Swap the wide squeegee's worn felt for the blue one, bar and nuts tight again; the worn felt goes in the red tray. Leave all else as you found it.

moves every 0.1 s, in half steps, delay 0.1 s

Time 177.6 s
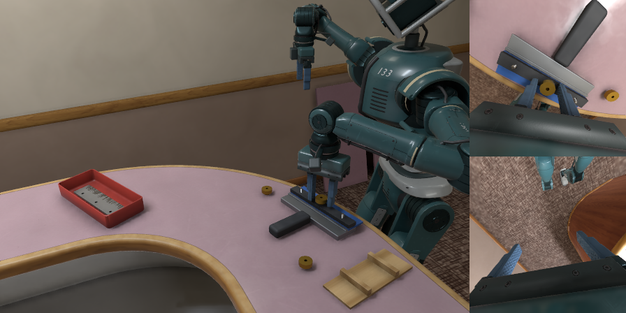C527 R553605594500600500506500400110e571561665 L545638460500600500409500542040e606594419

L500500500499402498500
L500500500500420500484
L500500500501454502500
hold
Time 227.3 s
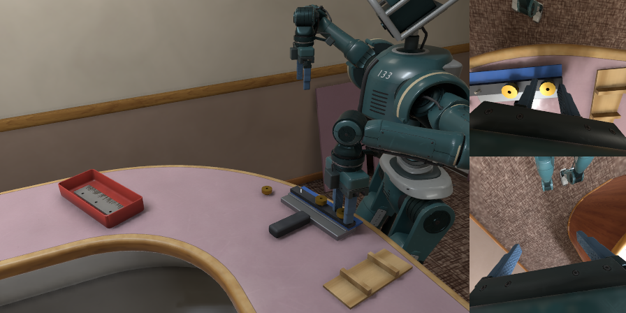C527 R553605594500600500506500400110e571562665 L554638446501600500554500416040e624589418

L500500500500390500500e499504498
L500500500502390499500
L498500501502390499500
L500500500500388500500
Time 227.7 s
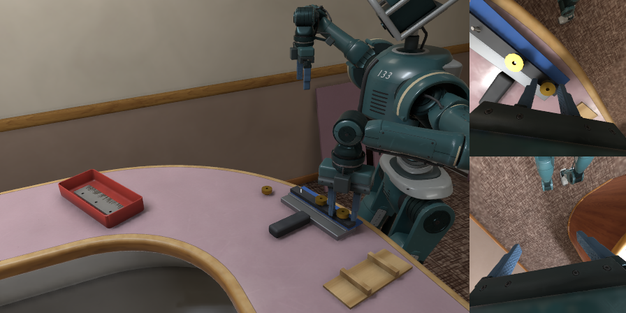C527 R552605594500600500506500400110e571562665 L554638446501600501596500474040e624590418

L500500500500390500500
L500500500500390500500
L500500500500388500500
L500500500500390500500
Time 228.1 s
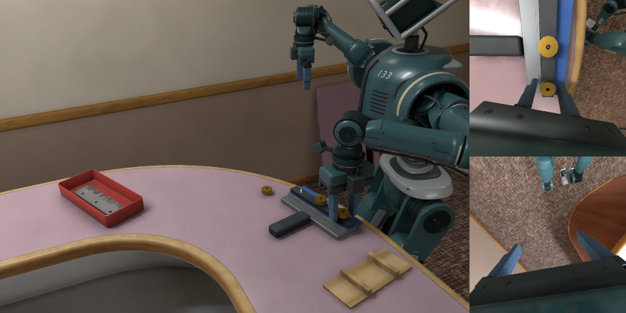C527 R553605594500600500506500400110e571562665 L554638446500600501584500555040e624589418

L500500500500390500500
L500500500500390500500
L500500500500388500500
L500500500502388499500
